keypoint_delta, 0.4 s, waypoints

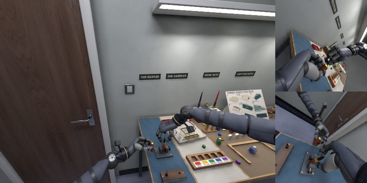R 164 482 426, 1 100 -1, -99 1 12, 20, tips 15 29 124, 24 65 125, 6 65 125, -10 40 66, -21 39 59. L 77 487 397, 99 5 -11, -11 0 -99, 12, tips 15 -32 124, 21 -58 125, 4 -59 125, -12 -57 121, -27 -55 109. Base. Camera 592, 0 36 93, 100 0 0

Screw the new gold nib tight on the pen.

R500500499485500531513500473t500500500i500500500m500500500r500500500l500500500 L500500500501500512498500489t501489497i499508498m500503499r500501499l500500500 B500500500
